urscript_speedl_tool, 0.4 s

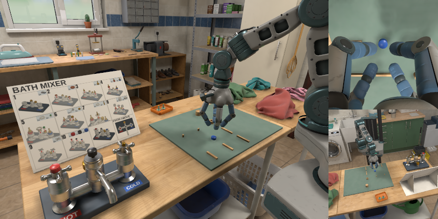R 221 389 735, 0 100 0, 15 0 99, 36, tips 0 -27 157, 28 0 157, 0 28 158, -28 0 157. Base. Camera 478, 1 41 91, 100 -2 0

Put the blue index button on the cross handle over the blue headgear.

speedl(in_tool([0.000, 0.000, 0.053, 0.00, 0.00, 0.00]), a=5)
rq_move(197)
set_thumb([0.000, 0.000, 0.000])
set_index([0.000, 0.000, 0.000])
set_middle([0.000, 0.000, 0.000])
set_ring([0.000, 0.000, 0.000])
set_base([0.000, 0.000, 0.000])
